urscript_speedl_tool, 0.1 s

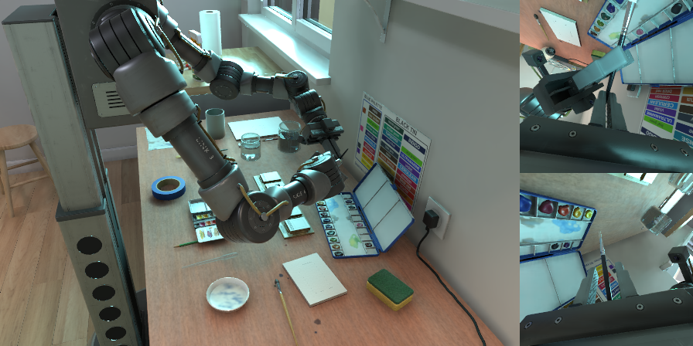R 208 642 1033, 25 54 81, -71 -46 53, 30. L 219 584 1011, 36 47 -81, 89 9 45, 4. Base. Camera 786, 0 53 85, 100 0 0

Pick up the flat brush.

speedl(in_tool([0.002, -0.005, -0.001, 0.00, 0.00, 0.00]), a=5) # right
rq_move(255) # right
speedl(in_tool([0.000, 0.000, 0.000, 0.00, 0.00, 0.00]), a=5) # left
rq_move(255) # left
set_base([0.000, 0.000, 0.00])
